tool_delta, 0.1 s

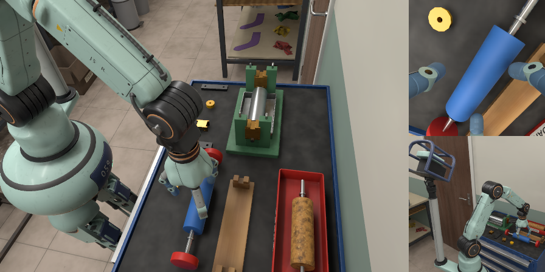R -85 548 330, 0 100 0, 97 0 -22, 80, tips 0 -48 147, 42 24 146, -42 24 146. Base. Camera 1572, -9 74 67, 99 12 0

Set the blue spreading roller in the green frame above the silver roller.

R500513501500500500500t500500500i500500500m500500500 B500500500
